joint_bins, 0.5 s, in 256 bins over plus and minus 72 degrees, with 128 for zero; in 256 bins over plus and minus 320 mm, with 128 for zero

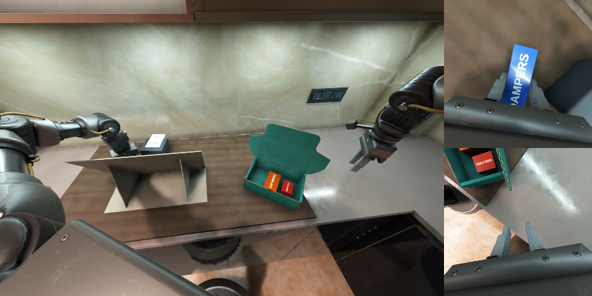R joints 116 21 -130 70 -67 34 -125, 639 -279 213, 1 5 -100, 99 -12 0, 30. L joints 98 76 -122 85 -58 -14 -24, 452 689 31, 18 29 -94, 84 -54 0, 42. Torso joints 772. Base. Head 22 42. Camera 128 32 615, 69 28 -67, 37 -93 0

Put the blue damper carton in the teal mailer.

128 128 128 128 128 128 128 69 136 131 132 131 115 127 127 89 128 128 128 128 128 128
